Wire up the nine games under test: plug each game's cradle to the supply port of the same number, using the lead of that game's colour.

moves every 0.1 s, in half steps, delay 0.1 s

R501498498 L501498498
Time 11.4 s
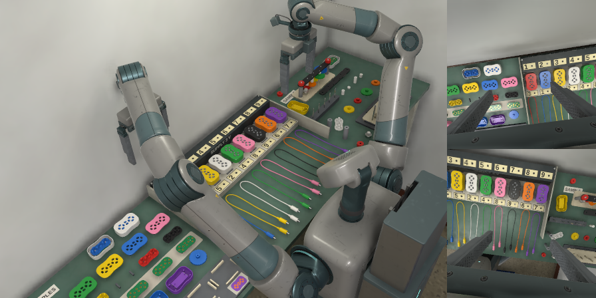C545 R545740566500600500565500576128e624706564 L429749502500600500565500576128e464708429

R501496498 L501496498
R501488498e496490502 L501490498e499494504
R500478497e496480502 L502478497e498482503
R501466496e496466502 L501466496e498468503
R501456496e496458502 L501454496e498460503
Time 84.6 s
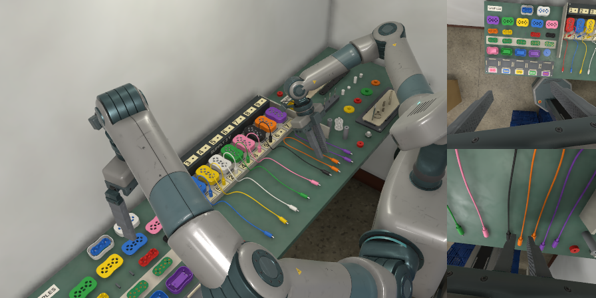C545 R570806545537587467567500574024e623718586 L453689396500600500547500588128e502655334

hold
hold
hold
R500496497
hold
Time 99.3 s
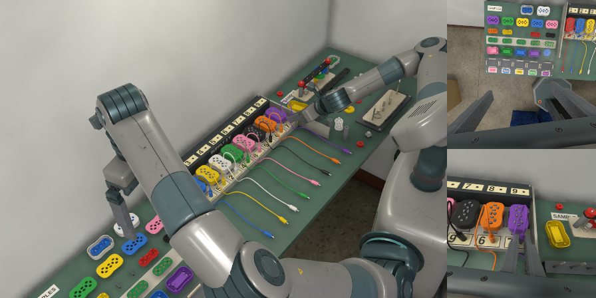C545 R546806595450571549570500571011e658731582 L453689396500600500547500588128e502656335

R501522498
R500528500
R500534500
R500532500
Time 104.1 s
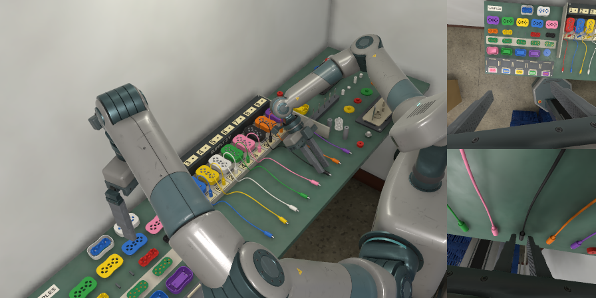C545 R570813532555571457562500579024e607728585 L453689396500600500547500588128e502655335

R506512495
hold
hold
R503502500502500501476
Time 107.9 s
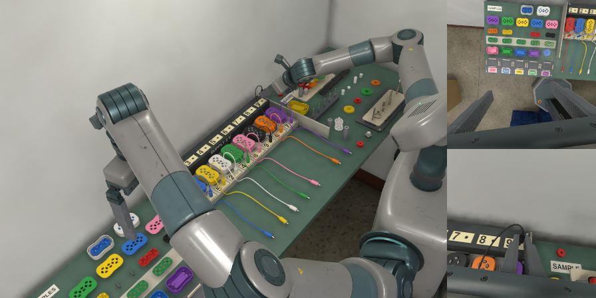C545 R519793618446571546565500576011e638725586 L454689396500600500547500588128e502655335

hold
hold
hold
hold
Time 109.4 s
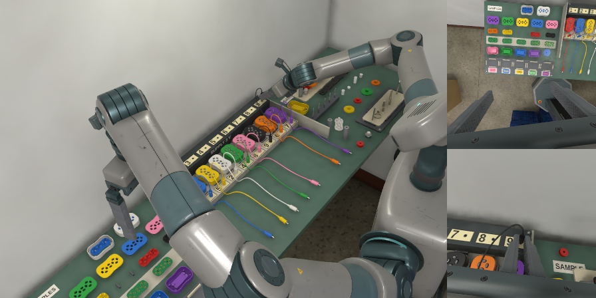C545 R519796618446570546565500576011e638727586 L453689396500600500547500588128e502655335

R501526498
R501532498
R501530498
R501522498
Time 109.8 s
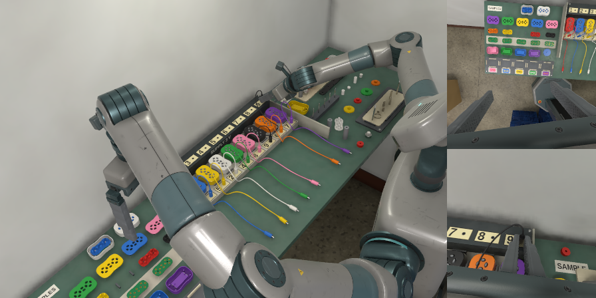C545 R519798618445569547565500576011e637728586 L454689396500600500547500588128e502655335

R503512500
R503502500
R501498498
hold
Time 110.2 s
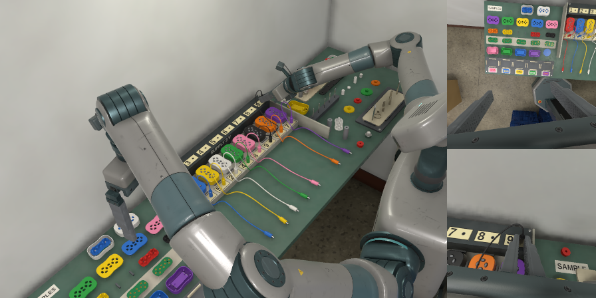C545 R519798618445569547565500576011e637728586 L453689396500600500547500588128e502655335

R501498498
hold
hold
R501498498500500500513
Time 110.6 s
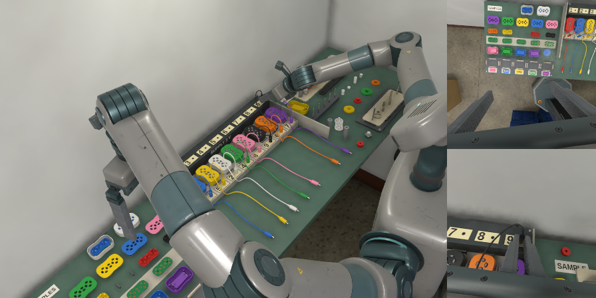C545 R519798618446570546565500576011e637727586 L453689396500600500547500588128e502655335

hold
hold
hold
R502494497500500497500
R512484491493498490500
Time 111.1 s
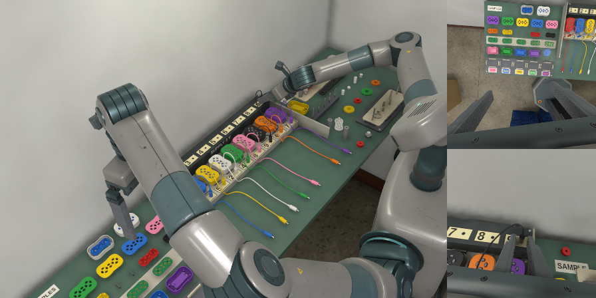C545 R519798618446571546565500576024e637727586 L453689396500600500547500588128e502655335

R523468480484498481500
R536450465478498473500
R546434449477498470500e500454497
R551424429476498469500
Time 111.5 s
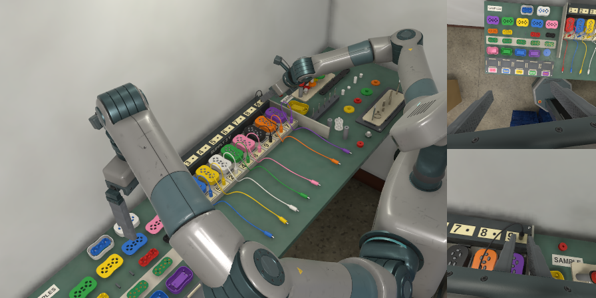C545 R522794616453578540564500577024e638724586 L453689396500600500547500588128e502655335

R553420410476498469500
R549426392476496469500
R540438380477496468500
R530458370475498466500
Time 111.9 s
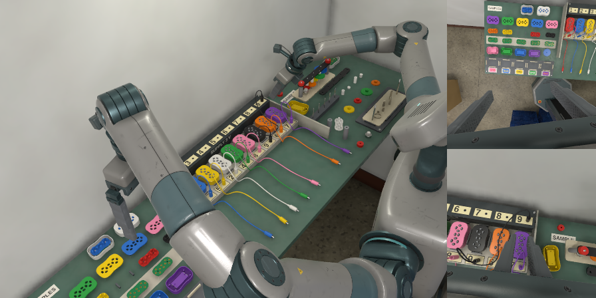C545 R532780599469592526563499578024e637715585 L454689396500600500547500588128e502655335

R522474364475498466500e432454497
R518496360474498468500
R515510361476498469500
R514528362476498469500
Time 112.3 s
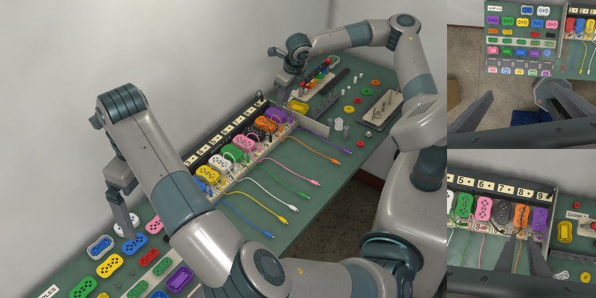C545 R535776576487599511561499579024e626708585 L453689396500600500547500588128e502655335

R514538365476498469500
R517552370476498469500e413500492
R523562377476498469500e414508491
R529572384476498469500e423520492
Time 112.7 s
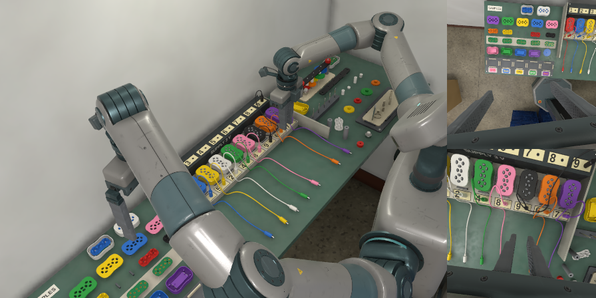C545 R538784552506600497560499580024e611708584 L453689396500600500547500588128e502655335

R536576392476498469500e428534493
R541578408476498469500e441542495
R544574425474498471500e446550495
R541562446474498471500e458550496
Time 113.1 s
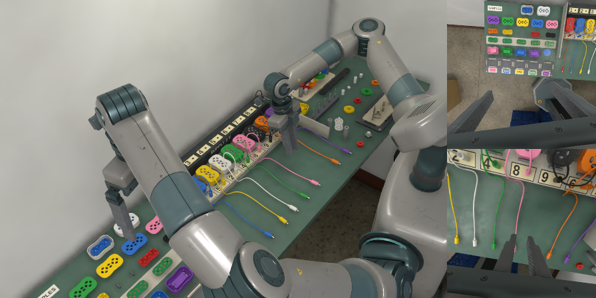C545 R543796536523596485559499581024e602712583 L453689396500600500547500588128e502655335

R533548462476498472500e464542495
R521528478484498481500
R510512490492500491500
hold
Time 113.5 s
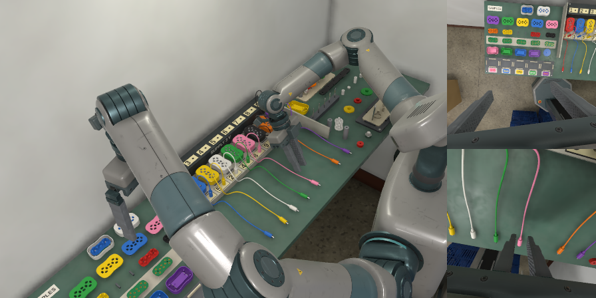C545 R549805528539588472558500581024e595720582 L453689396500600500547500588128e502656335

hold
R503498500500500500500
R505500496500500497500
R525510484492500487500
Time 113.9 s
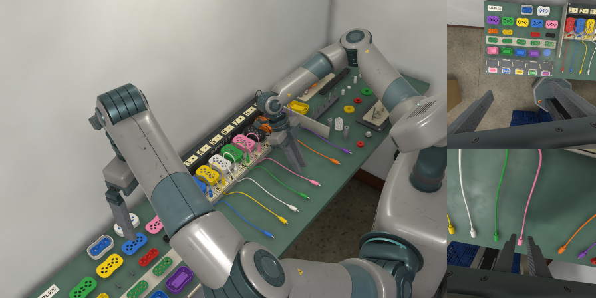C545 R549805528539587471558500581024e595720582 L453689396500600500547500588128e502656335

R544520471484500475500
R555530464477500468500
R552534464475500466500
R540534473484500475500
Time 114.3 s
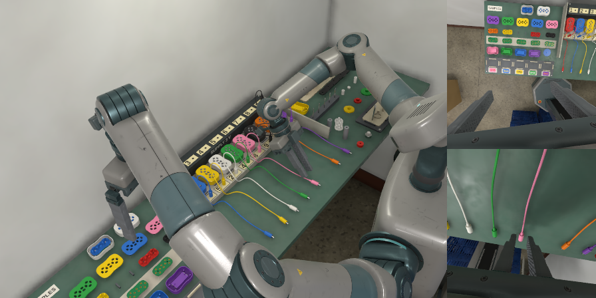C545 R555809524549580465558500581024e594725582 L453689396500600500547500588128e502656335

R527530480
R516520489498500496500
R506512495
R503506500e494500498
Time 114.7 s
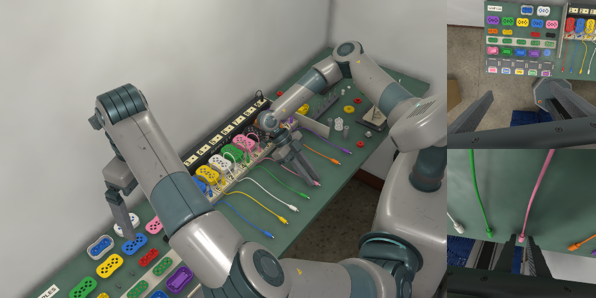C545 R560814520558571459558499581024e591731581 L453689396500600500547500588128e502656335

Re494496498
hold
R500502500500500500476
hold
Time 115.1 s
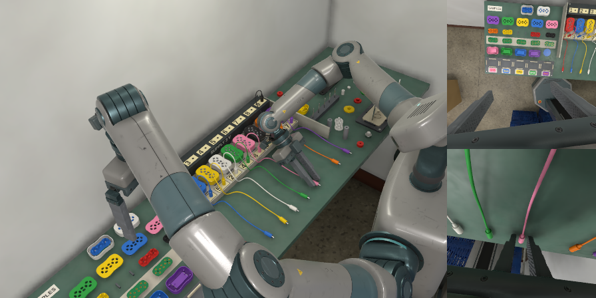C545 R560815520558570459558500581024e591731581 L453689396500600500547500588128e502655335

hold
hold
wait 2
R499486504510500513500
R494466511518500523500
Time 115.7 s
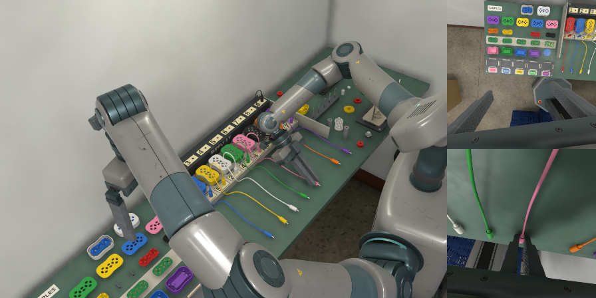C545 R560815520558570459558500581011e591730581 L453689396500600500547500588128e502655335

R486442522523502530500
R481426536524502531500
R472416554524502531500e550432507
R464412568523500530500e551434506
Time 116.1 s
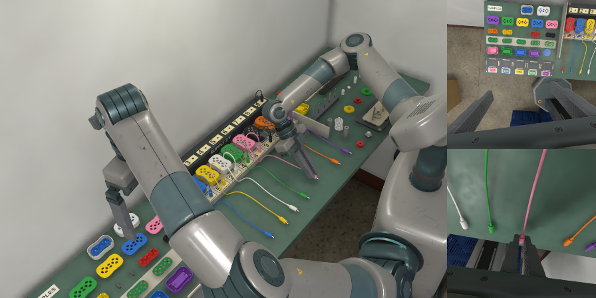C545 R557805525544584469559499581011e601720583 L454689396500600500547500588128e502655335

R457414583523502530500e550442503
R454420591524502531500
R452428597524502531500
R451434598524500531500
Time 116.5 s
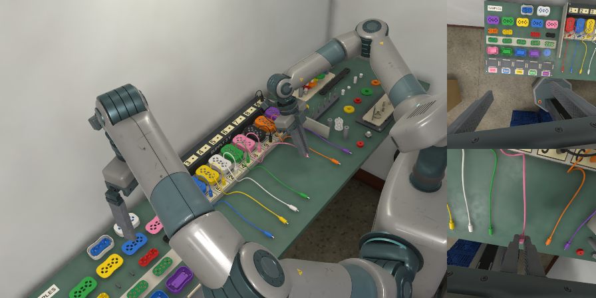C545 R550790539526595481560499580011e610711584 L453689396500600500547500588128e502656335

R449442601526500529500
R445448603527502530500e530480500
R443454605526502532500e528480499
R441458605526502532500
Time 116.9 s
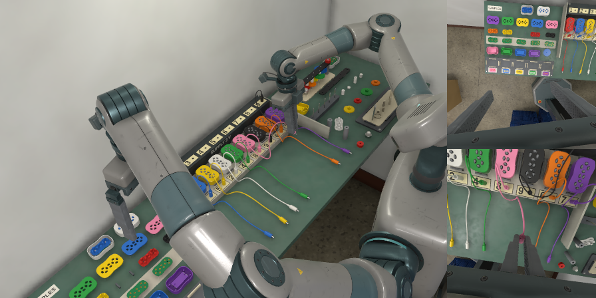C545 R541781555511599494561498579011e615708584 L453689396500600500547500588128e502655335

R439466607526502532500
R437470607526502532500
R434478608526502532500
R431486608526500532500
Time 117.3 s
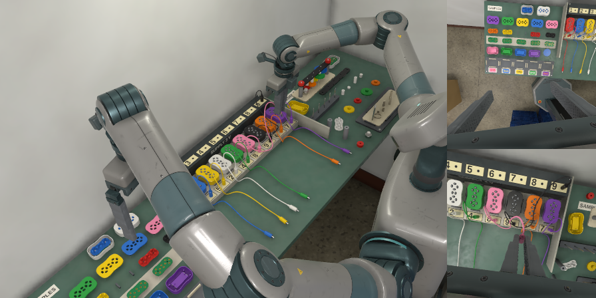C545 R529775577489599511562498578011e620707584 L453689396500600500547500588128e502655335

R428498606526500532500e500514503
R427512603526502532500e498518503
R430534593526502532500
R437558580525502534500
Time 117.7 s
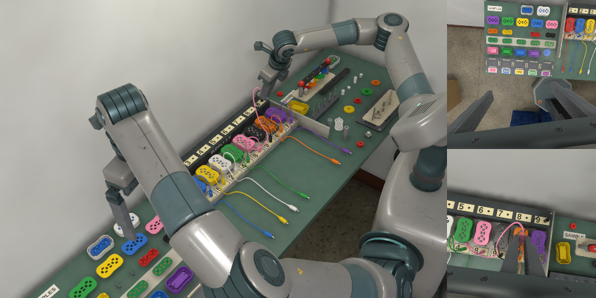C545 R516775596472593525563498577011e620710585 L453689396500600500547500588128e502655335

R453574555525502534500
R473582532525502534500
R490570510526500532500
R497554498524500531500
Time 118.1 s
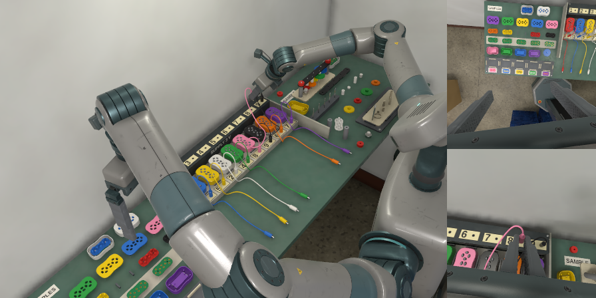C545 R508788606456581539565499576011e623720586 L453689396500600500547500588128e502655335

R500530493516500522500
hold
R501502496
hold
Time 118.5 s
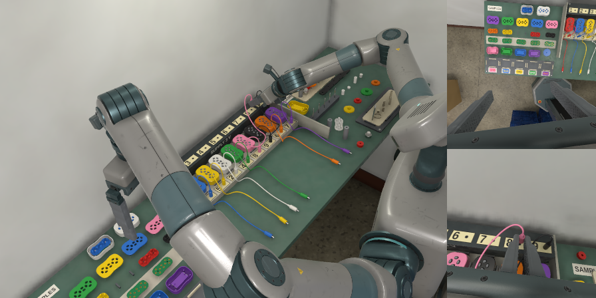C545 R508793605446571546565500576011e626724587 L454689396500600500547500588128e502655335

hold
R501508498
R498516499
R498520499
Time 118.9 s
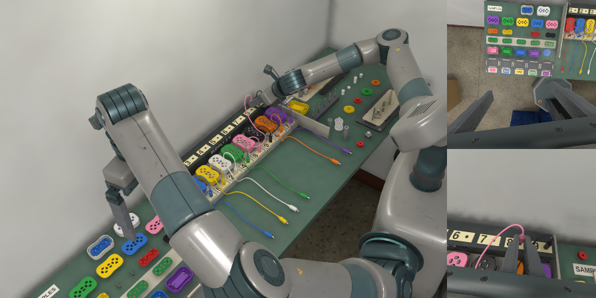C545 R508793605447571546565500576011e626724587 L453689396500600500547500588128e502655335

R500518500
R501518498
R501522498
R503530500
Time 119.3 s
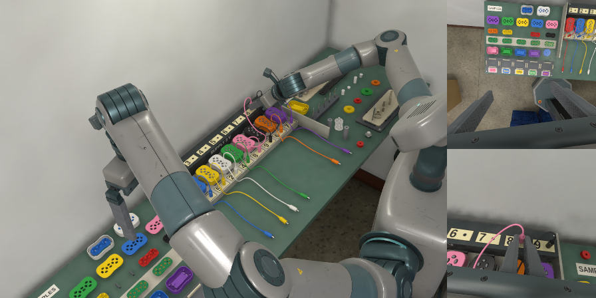C545 R508797605446571546565500576011e625726587 L454689396500600500547500588128e502655335

R502536501e490508500
R502536501e487506500
R502530501e490504500
R503514500e493496500
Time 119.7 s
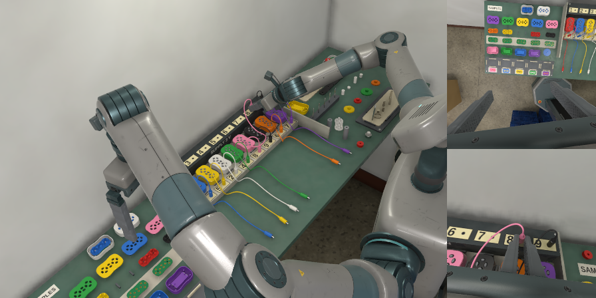C545 R508799605445569547565500576011e625727587 L454689396500600500547500588128e502655335

R503504500
R503502500
hold
hold
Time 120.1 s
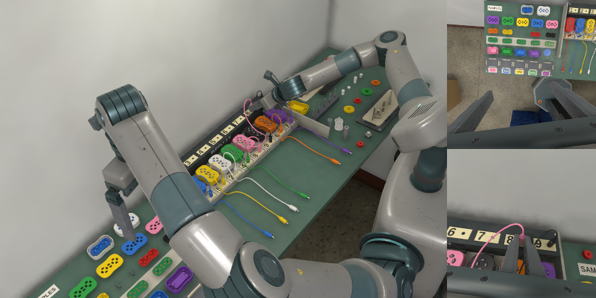C545 R508799605446570546565500576011e625726587 L453690396500600500547500588128e502656335

hold
hold
R501500498500500500513
hold
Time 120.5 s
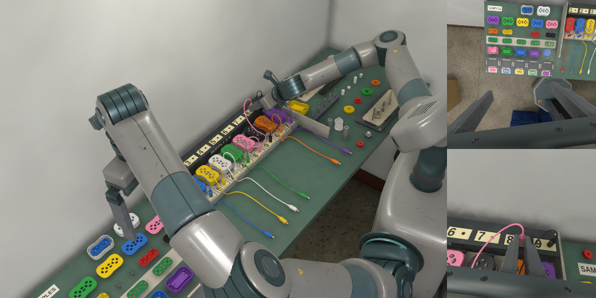C545 R508799605446570546565500576011e625726587 L453689396500600500547500588128e502656335

R501500498
hold
R504496498500500497500
R512484491491500488500
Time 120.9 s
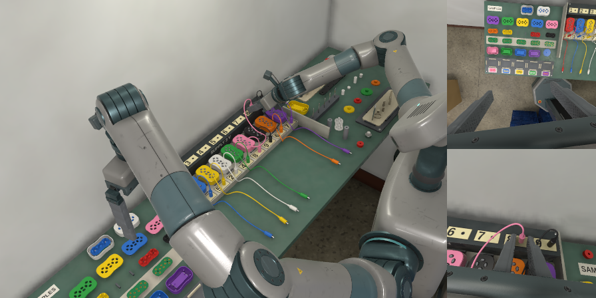C545 R508799605446571546565500576024e625726587 L453689396500600500547500588128e502656335

R523468482481500478500
R537448468474500471500
R554434455474498468500
R571422446472498467500
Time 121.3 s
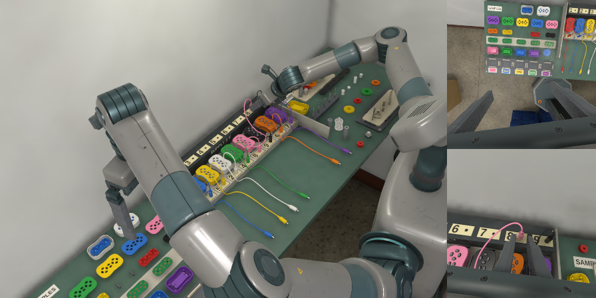C545 R512793602456581538565500576024e625719586 L453689396500600500547500588128e502656335

R586418442472498467500
R600424440472500467500e532460494
R612436441472500467500e535466494
R622460444472500467500
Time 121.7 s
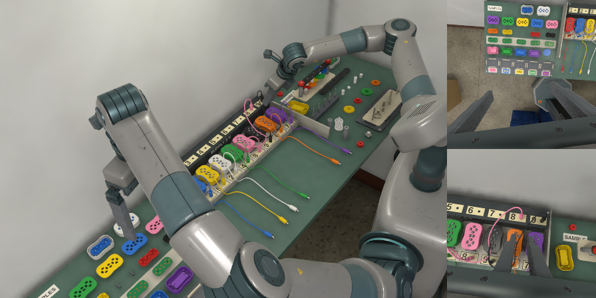C545 R525781594470592525564500577024e630714586 L453689396500600500547500588128e502656335

R629484449471500466500
R630512450471500466500
R628534453471500466500
R623554453472500467500
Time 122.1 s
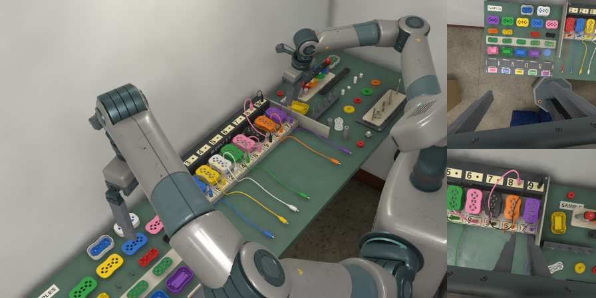C545 R549778583491599507564500577024e641714585 L453689396500600500547500588128e502655335

R616566452474500465500e531526498
R607576451474498465500e523524500
R599582449472500467500e510524500
R587582451472500467500
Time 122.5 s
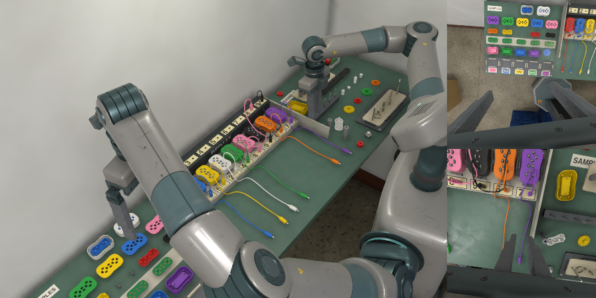C545 R569790575511599491563500577024e646719584 L454689396500600500547500588128e502655335

R573576453472500467500
R557562461472500467500
R541548468474500468500
R523528480483500480500
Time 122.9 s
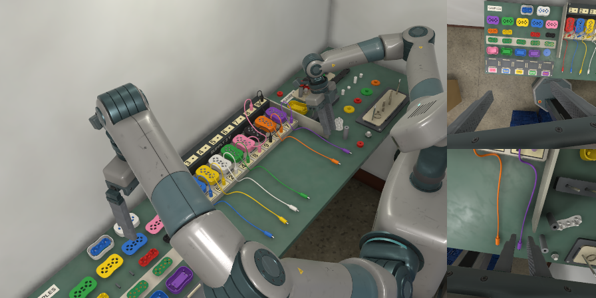C545 R580802568528593476564500577024e644722585 L454689396500600500547500588128e502656335

R510512490
hold
R501498498500500500500
hold
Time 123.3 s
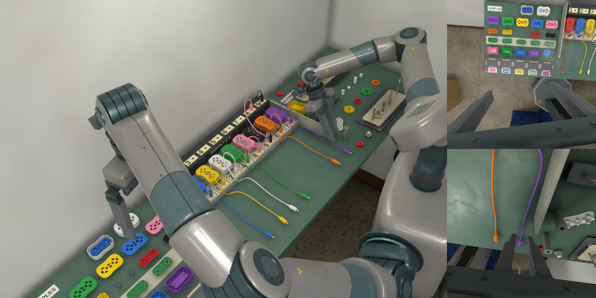C545 R583806566537588469564501577024e640723586 L453689396500600500547500588128e502656335

R504498495498500496500
R522506481490498487500
R541516466481498476500
R551528459475498466500e454512505
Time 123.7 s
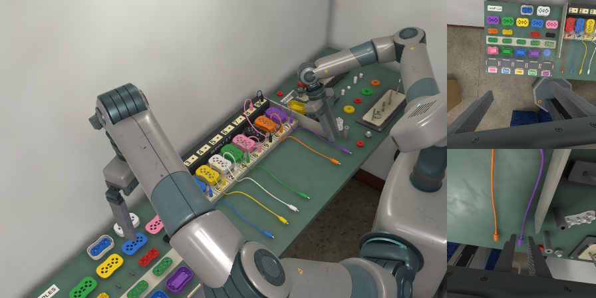C545 R585807564541585466563500578024e638724586 L453689396500600500547500588128e502656335

R550532460474498465500
R537532470481500476500
R523530480
R514520488
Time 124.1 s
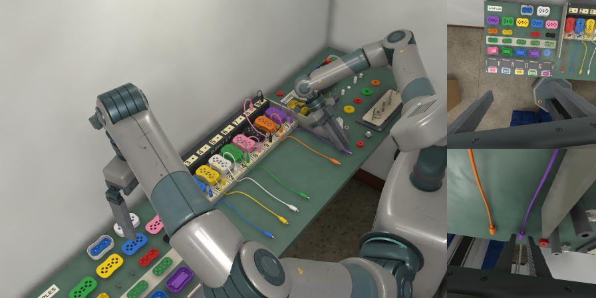C545 R592812558555571456563500578024e632727587 L453689396500600500547500588128e502655335

R508512493
hold
R501502498
R500500500500500500476
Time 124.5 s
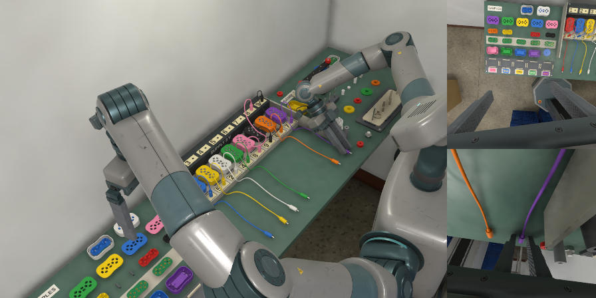C545 R594815557555570455563500578024e632728587 L454689396500600500547500588128e502655335

hold
hold
hold
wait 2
R496484502509500512500
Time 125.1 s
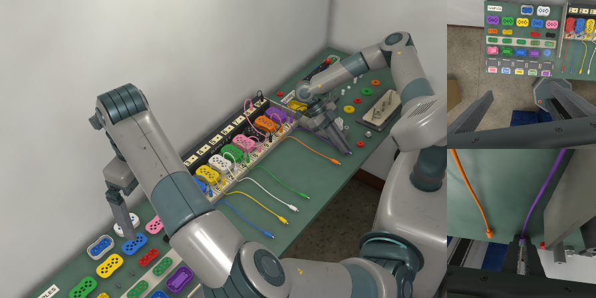C545 R593815557556570455563500578011e631728587 L453689396500600500547500588128e502655335

R489466504519500522500
R476442509526500529500
R462426511526500529500
R440416517524500531500
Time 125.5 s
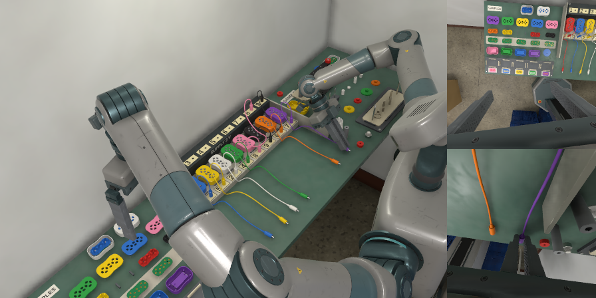C545 R591808559546581463563499578011e641724586 L454689396500600500547500588128e502655335

R422412521523500530500e500462497
R406414525526500529500e483458500
R398420526526500529500e467456500
R392428527526500529500e462462501
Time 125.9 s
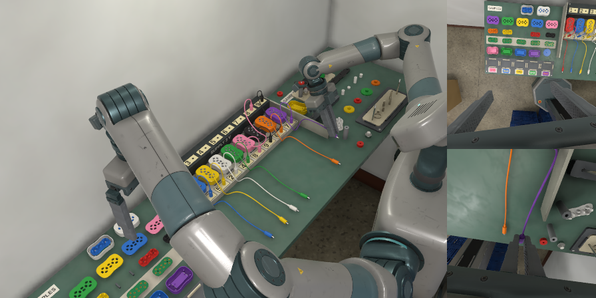C545 R579795562532591475563499578011e641720585 L453689396500600500547500588128e502655335

R390436530524502531500e456462499
R386442532524500531500e456464499
R385446533524500531500e450464497
R382452534526500532500e445468496
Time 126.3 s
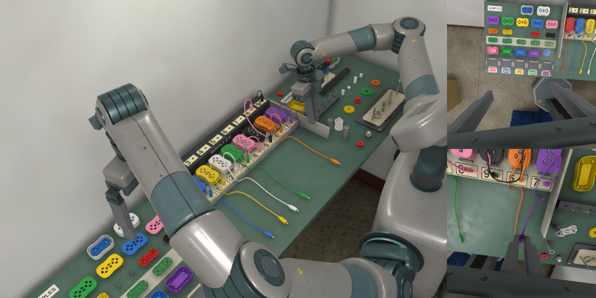C545 R557783568513599491563499577011e632711585 L453689396500600500547500588128e502655335

R381458535526500532500e448472496
R380464540526500532500e448478496
R379470541526500532500e446480495
R379478544526500532500
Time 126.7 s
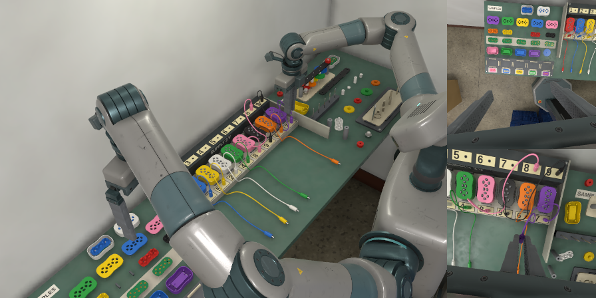C545 R535776575494600506564499577011e622706584 L453689396500600500547500588128e502655335

R378486546526500532500
R380498550526500532500
R383512552526500532500
R393536552526500532500e451522498
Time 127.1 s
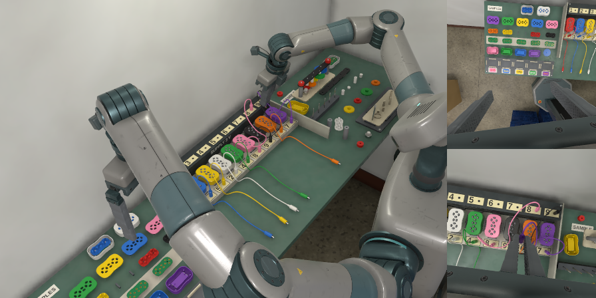C545 R514774584476595521564499577011e613706584 L453689396500600500547500588128e502655335

R405558549526500532500
R435576536526502532500
R464582521526500532500
R488572509526500532500
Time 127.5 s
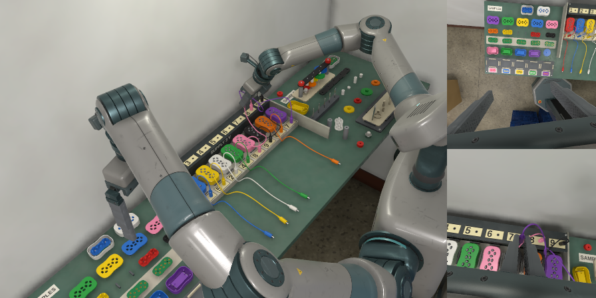C545 R499782591462586534565499576011e608711584 L453689396500600500547500588128e502655335

R499554502524500531500
R502530497516500522500
hold
hold
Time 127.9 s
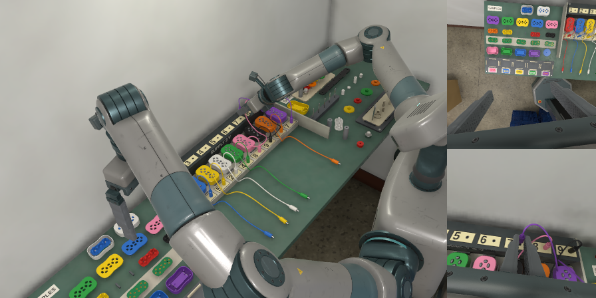C545 R497793592447572546565499576011e611721586 L454689396500600500547500588128e502655334

hold
hold
R503506500
R502514501
